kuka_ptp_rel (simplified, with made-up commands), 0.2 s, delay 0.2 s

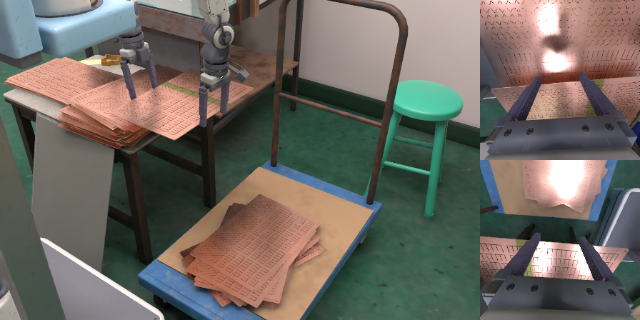R joints -1 85 82 23 14 -111, 712 -152 610, 0 10 -100, -100 1 0, 80. L joints -5 85 81 32 14 -116, 715 116 610, 1 -13 -99, 100 -1 1, 80. Torso joints 734. Camera -216 -891 1284, 67 47 -57, 57 -82 0

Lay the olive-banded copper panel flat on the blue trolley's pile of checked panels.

R: PTP_REL {A1 5.55, A2 0.76, A3 -2.84, A4 -3.65, A5 2.74, A6 -4.21}
L: PTP_REL {A1 -6.06, A2 0.29, A3 -1.20, A4 -1.36, A5 -0.63, A6 9.33}
